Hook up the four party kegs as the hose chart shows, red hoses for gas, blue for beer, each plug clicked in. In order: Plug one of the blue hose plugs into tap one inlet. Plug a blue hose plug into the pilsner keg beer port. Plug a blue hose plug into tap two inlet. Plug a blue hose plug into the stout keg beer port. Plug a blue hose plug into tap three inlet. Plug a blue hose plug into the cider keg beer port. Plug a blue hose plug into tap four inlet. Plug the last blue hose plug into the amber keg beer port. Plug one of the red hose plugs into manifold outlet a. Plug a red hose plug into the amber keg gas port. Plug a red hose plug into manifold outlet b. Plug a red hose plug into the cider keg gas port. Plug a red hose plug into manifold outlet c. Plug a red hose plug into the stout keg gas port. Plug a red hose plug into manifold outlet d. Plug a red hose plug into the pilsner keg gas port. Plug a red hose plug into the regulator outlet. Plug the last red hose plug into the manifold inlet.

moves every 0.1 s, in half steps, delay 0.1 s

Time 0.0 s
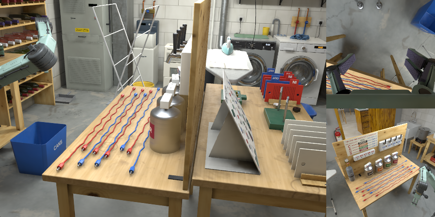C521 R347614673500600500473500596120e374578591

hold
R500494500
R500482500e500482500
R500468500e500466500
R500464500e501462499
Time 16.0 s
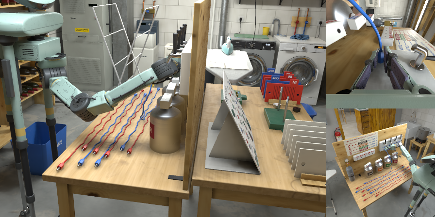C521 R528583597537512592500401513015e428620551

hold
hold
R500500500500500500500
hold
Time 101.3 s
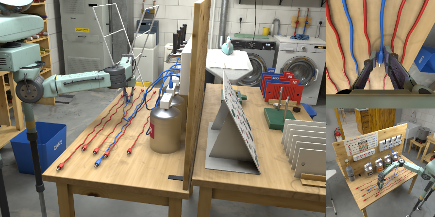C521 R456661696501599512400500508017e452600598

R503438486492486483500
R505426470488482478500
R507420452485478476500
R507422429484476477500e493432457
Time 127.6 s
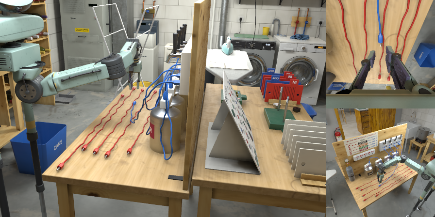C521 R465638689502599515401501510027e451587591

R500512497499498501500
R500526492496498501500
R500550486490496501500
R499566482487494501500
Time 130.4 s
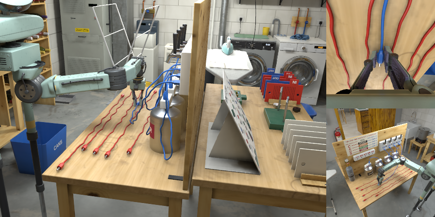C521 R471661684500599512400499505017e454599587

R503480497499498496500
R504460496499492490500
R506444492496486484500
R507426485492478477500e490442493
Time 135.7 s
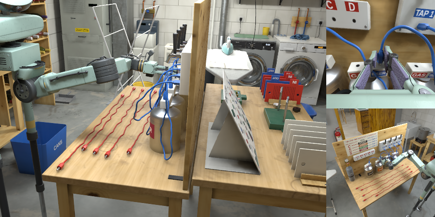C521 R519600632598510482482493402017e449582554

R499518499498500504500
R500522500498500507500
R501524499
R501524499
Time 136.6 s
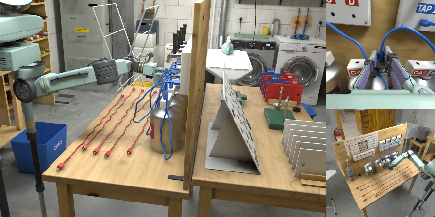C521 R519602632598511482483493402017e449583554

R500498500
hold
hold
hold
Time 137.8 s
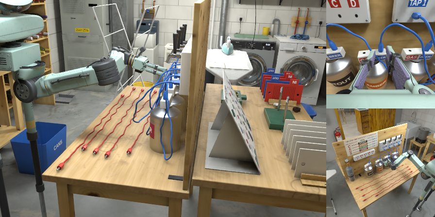C521 R506600635595525482481501402028e450583555

R395500526538524586500e485438534
R398504514539536582500e484446526
R402510499539546576500e483458508
R413516472538554563500e486480477
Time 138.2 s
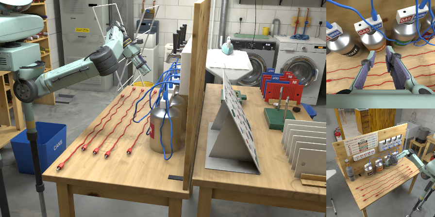C521 R482601639558580484460511409028e447574561

R426522443536560552500e483494439
R440532411533568540500e473502399
R449538386532574533500e465522373
R456540376528576526500e457540362
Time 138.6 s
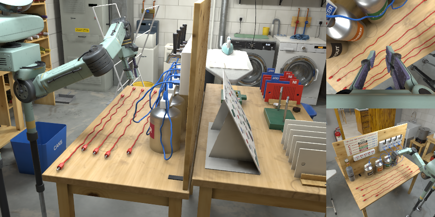C521 R468606626523597490422512439028e443571549

R458540372526578522500e444548360
R459538373522578520500e414520364
R461536372519578517500e393510370
R462534370517580515500e383516380
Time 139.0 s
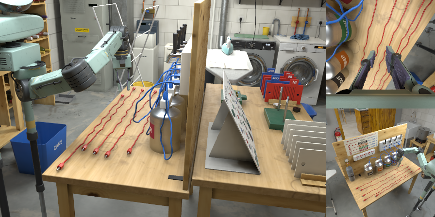C521 R460614600506600500401506490028e431578521

R464532372514580514500e382532394
R465530373512578513500e375530409
R468526373510578510500e372530423
R469524372507578507500e366524437
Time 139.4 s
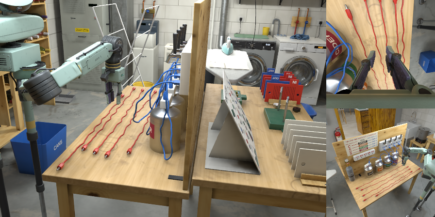C521 R452620574500600509410496544027e407583499

R469522372503578506500e367518453
R471522373501576504500e371518466
R471518373501578501500e372514478
R473516373500578500500e377506490
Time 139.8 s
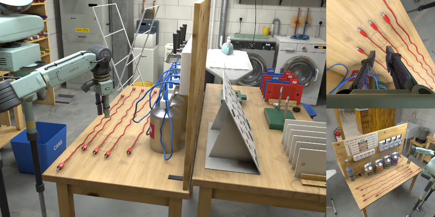C521 R446625548503599512446491584027e379588488

R472514372496578498500e385504499
R472512372494578497500e395502506
R475512372494578494500e404500512
R475510372494578494500e413496516
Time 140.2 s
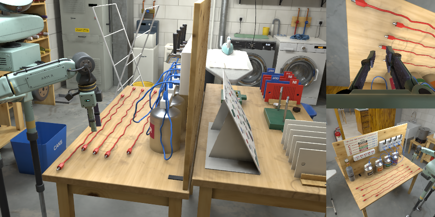C521 R441627526509599508492492599028e355590487

R475508372493578493500e427492519
R475504369493580493500e437494518
R475502372495578491500e449490519
R473502373495576491500
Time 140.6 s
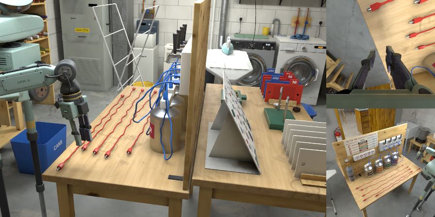C521 R436629496516599497552494585028e339589490

R473500371495578491500
R475498375496578496500e488484508
R473498373497578497500e501480504
R475502383500574500500e516480499
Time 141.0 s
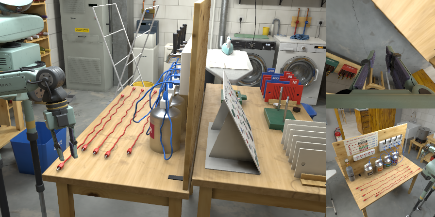C521 R430629470515598486589493545028e333588493

R477508395503572503500e530486494
R484512416504564510500e547484488
R491514445507552513500e556488486
R496518470505536511500
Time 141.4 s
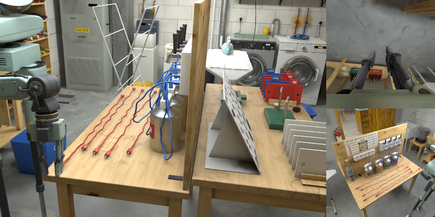C521 R426631451506598483600495503028e338584492

R499524487501522507500
R501516499
hold
R501500501500500500500
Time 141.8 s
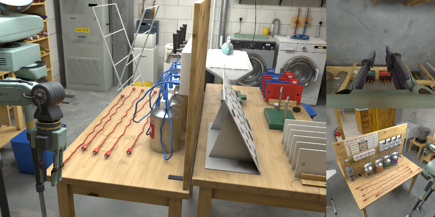C521 R425635447497599486599501484027e344584490

hold
hold
B500502500
B500506500
B500511500
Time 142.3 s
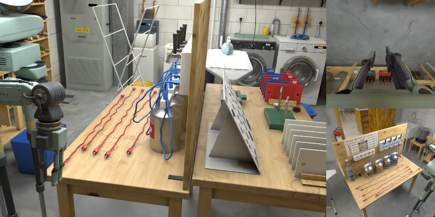C521 R425635447497599486599501484028e344584490

B500516500
B500520499
B500524499
B500529499
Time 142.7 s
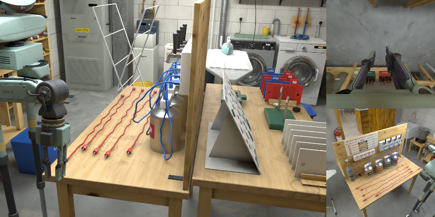C521 R426635454497599486599501484028e345584496

B500532500
B500535500
B500538500
B500541499
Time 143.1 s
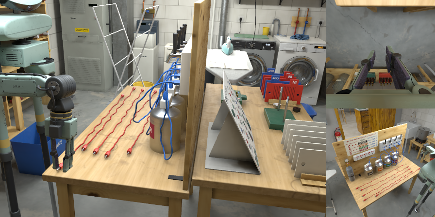C521 R428635467497599486599501484028e347584508

B500543499
B500544499
B500546499
B500546499
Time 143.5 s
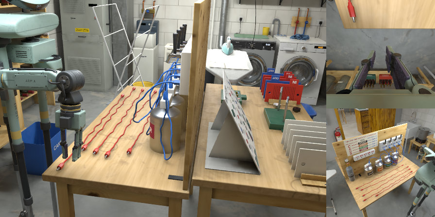C521 R431635484497599486599501483028e350584525

B500547499
B500546499
B500545499
B500544499
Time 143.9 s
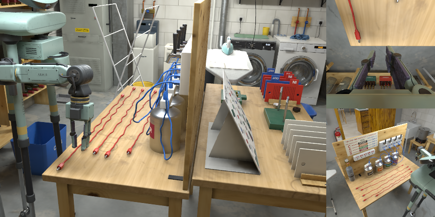C521 R434635501497599486599501483028e353584544

B500543499
B500541499
B500538500
B500536500
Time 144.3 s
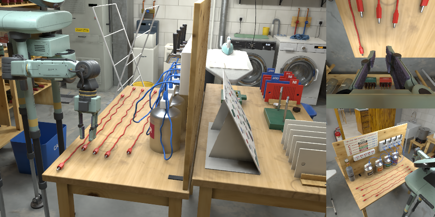C521 R437634520497599485599501483028e355584561

B500532500
B500528499
B500524499
B500520499
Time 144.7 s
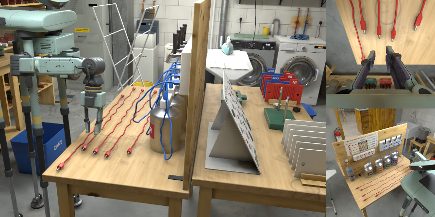C521 R439635532497599486598501483028e358584575

B500516500
B500512500
B500507500
hold
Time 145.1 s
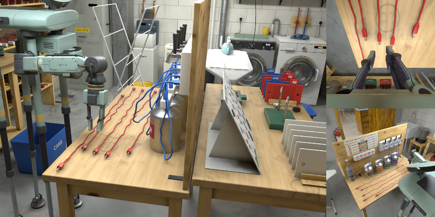C521 R440635538497599486598501483028e359584582

hold
hold
hold
R510510502
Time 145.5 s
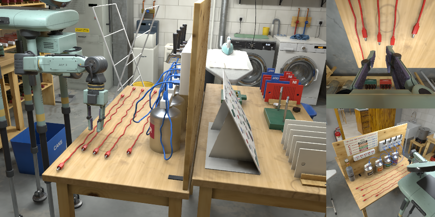C521 R440635538497599486598501483028e359584582

R521522499
R542542498
R562556499500498500500
R582562496e571530482
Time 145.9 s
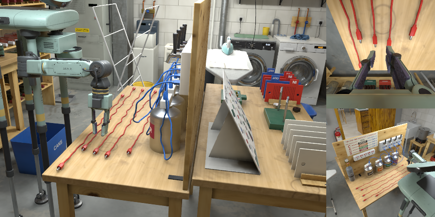C521 R446640538497599486598501483028e363587581

R594558494499498499500e582524485
R596542491
R587524489
R570512489
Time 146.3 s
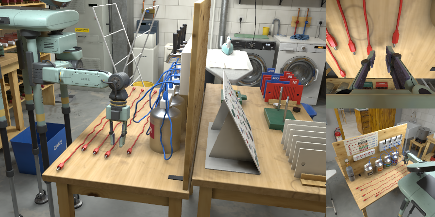C521 R462650537497599486599501484028e379592578

R547506491
R523500495
hold
hold
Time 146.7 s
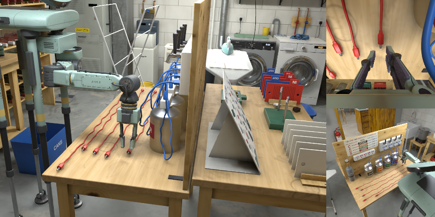C521 R472652535497599486599500484028e390595578

hold
R501504516
R505508531
R507520545500502500500e489500500
